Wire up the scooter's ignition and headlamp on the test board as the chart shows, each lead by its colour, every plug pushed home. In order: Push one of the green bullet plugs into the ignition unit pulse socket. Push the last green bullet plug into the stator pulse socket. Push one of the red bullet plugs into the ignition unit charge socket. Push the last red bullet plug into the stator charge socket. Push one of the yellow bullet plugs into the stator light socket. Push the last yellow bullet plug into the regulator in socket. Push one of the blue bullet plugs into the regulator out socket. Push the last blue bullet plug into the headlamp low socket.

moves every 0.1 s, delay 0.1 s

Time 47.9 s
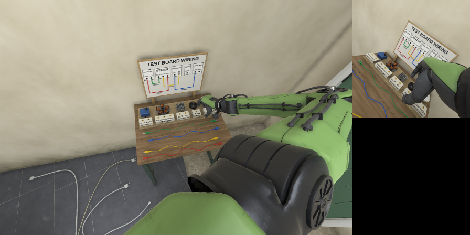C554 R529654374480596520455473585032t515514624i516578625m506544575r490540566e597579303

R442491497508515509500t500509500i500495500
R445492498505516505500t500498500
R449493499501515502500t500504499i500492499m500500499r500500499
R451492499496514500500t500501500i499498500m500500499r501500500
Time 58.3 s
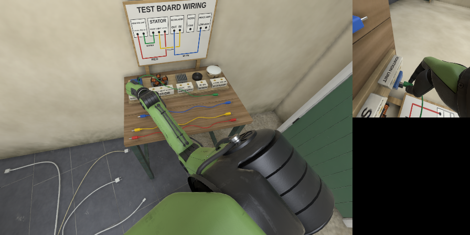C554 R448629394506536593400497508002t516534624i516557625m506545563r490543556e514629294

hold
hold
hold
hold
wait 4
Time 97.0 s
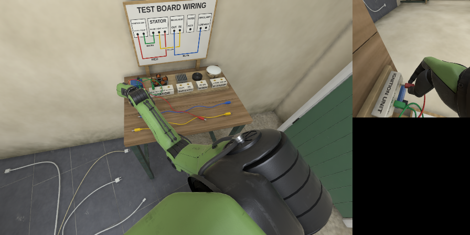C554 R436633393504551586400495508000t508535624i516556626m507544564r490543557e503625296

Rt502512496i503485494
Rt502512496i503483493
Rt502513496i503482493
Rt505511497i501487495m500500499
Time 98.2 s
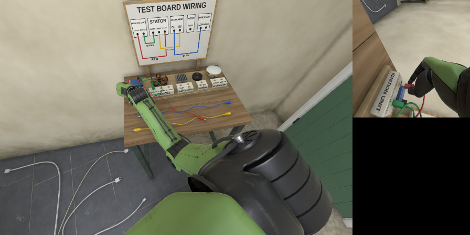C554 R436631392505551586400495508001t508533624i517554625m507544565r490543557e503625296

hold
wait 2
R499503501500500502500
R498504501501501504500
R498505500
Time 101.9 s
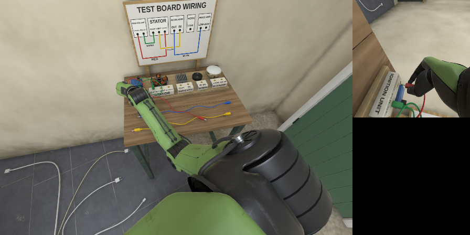C554 R436631392504551586401492509001t510533625i517555626m507544567r490542559e503625296

hold
R500502499503499498500
R501503499506498497500
R501505498507497496500
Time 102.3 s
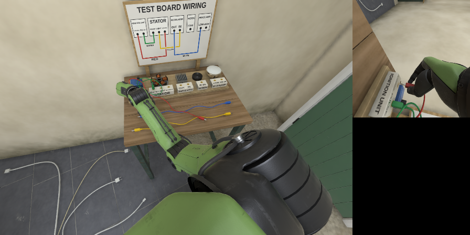C554 R436631392503549587401493508001t511534624i517556626m507544567r490542560e504625295

R501505499506497496500
R500505499504498498500
R500505500
R500505500
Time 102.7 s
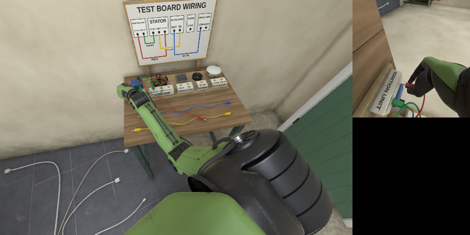C554 R436632392503542591400496504001t511534624i517556626m507544567r490542560e505626294

R500505500500500500500
R500505500
R500505500
hold
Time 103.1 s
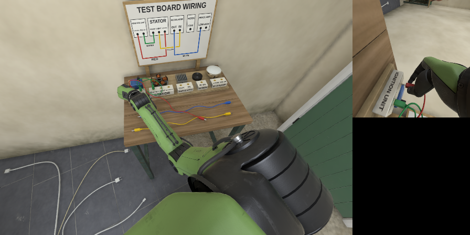C554 R436634392502542591400496504001t510534624i517556626m507544567r490542560e505627294

Ri501493498
Rt503507498i501492497
Rt502508498i501491497m500500499r500500499
Rt502509498i501490497m500500498r500500498
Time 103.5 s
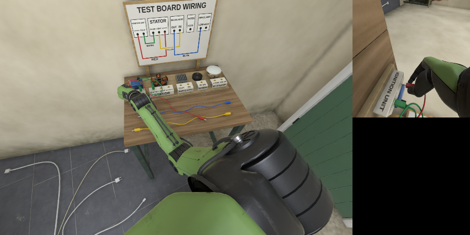C554 R436634392502542591400496504001t510534624i517556626m507544567r490542560e505627294

Ri502489496m500500497r500501497
Rt502510497i502488496m500500497
Rr499501498
Rm500501498
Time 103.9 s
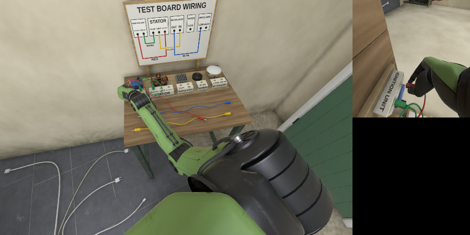C554 R436634392502542591400496504000t509535624i517555626m507544564r490543557e505627293

R500501501
R500498501
R499497502
R499498502t505507499i501493498
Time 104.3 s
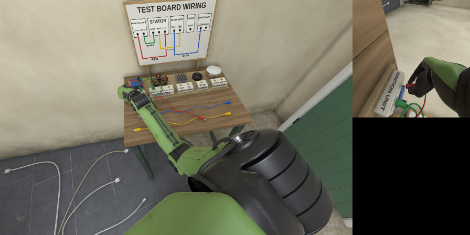C554 R437633392503542591400497505000t508534624i517555626m507545563r489543556e505626294

Rt505505499i500495498m500499502r501499501
Rm500499503r501499502
R499503501t504506499m500499504r500499503
R499504501
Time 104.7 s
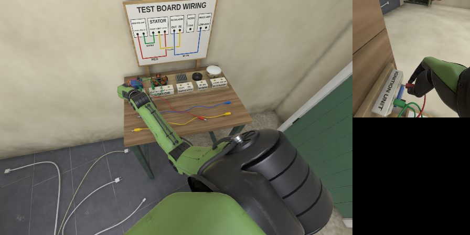C554 R436633392503542591400496505002t510533624i516555626m507544565r490542558e505626294

R500505500
R500504500
R500504500
hold
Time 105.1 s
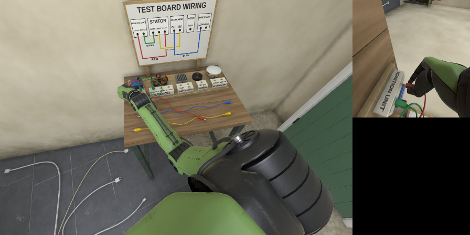C554 R436634393503542591400496505002t511533624i516556626m507544567r489542559e505626294

hold
Rm500500501r500499501
hold
Rt502508498i501493498
Ri502491498m500500499r500501499
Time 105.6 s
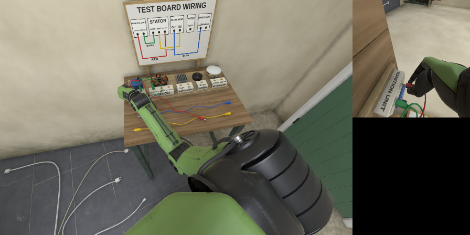C554 R436634393503542591400496505002t511533624i516556626m507544568r489541560e505626294

Rt502509498i502490497m500500498r500501498
Rt501512496i502487495m500500497
R501504499501500500500t501518494i503481492r500500498
R502506499502499499500t501520493i503479491m500501498r500501498
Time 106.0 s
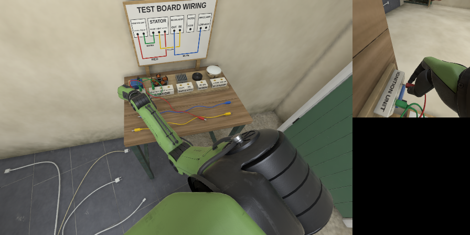C554 R436634393503542591400496505001t510534624i516555626m507544566r489542558e505627294

R503507499m500501498
R503507500t502517494i500480491
Rt503515495r500500499
Ri498481492
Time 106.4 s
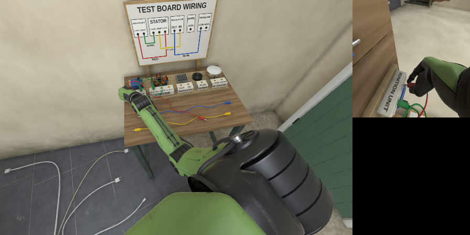C554 R437636392502540592400497504000t506539622i523555626m507545563r489543557e506627293

Rt505513496i495484493
hold
Ri502479491m500500499
Ri503478490
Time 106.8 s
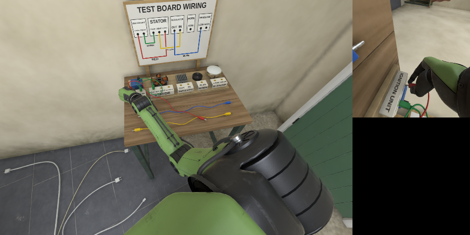C554 R437637392502540591400497504000t503538622i517556626m507545563r489543556e506627293

hold
hold
hold
R501501502t507513496i501482492
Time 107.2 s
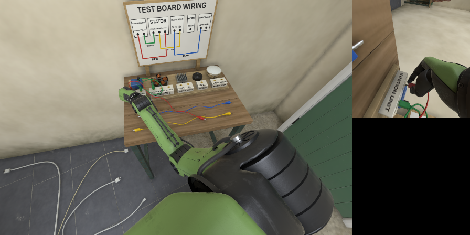C554 R437636392502540591400497504000t504537623i519555626m507545562r489543556e506627293

Rt507511497i500484493
Rt507510497i499486494
Rt507509498i498487495
Ri501486495
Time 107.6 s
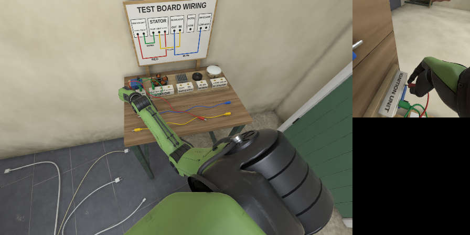C554 R437636392502540591400497504000t504536623i517555626m507545562r489543556e506627293

Rt507510498i502486495
hold
Ri503487495
hold
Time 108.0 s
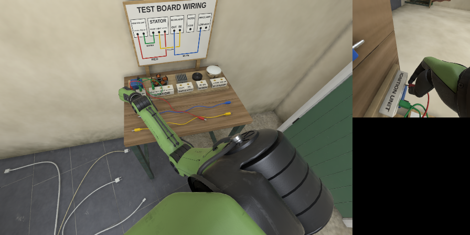C554 R437636392502540591400497504001t507535624i516555626m507545562r489543556e506627293

Ri502487495
Rt504510498i501489496
R501500502t504508498i500490496
R500499502i501491497m500500501
